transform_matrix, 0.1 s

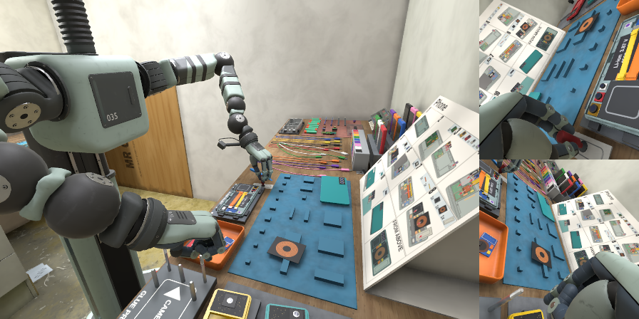R 461 -245 94, 14 14 -98, 69 69 20, 0, tips 18 37 68, 14 40 105, 5 36 63, -9 34 56. L 463 171 29, 13 -8 -99, -84 52 -15, 5, tips 12 -31 104, 20 -49 105, 5 -48 105, -9 -36 47. Base. Camera 614 -508 381, -29 88 -38, 95 29 -6
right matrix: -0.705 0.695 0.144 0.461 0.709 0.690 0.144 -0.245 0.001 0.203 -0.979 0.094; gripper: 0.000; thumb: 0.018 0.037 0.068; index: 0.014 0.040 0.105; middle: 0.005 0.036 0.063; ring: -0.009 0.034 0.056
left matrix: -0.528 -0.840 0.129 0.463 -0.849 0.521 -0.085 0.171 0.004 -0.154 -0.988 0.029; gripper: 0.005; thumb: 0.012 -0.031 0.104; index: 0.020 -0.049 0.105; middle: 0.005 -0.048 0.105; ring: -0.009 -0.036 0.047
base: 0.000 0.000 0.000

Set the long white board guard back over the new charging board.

right matrix: -0.705 0.695 0.143 0.462 0.709 0.690 0.143 -0.245 0.001 0.203 -0.979 0.094; index: 0.014 0.039 0.104; ring: -0.009 0.033 0.057
left matrix: -0.528 -0.840 0.127 0.463 -0.849 0.521 -0.083 0.171 0.004 -0.152 -0.988 0.037; gripper: 0.000; thumb: 0.014 -0.041 0.101; index: 0.018 -0.042 0.102; middle: 0.005 -0.045 0.104
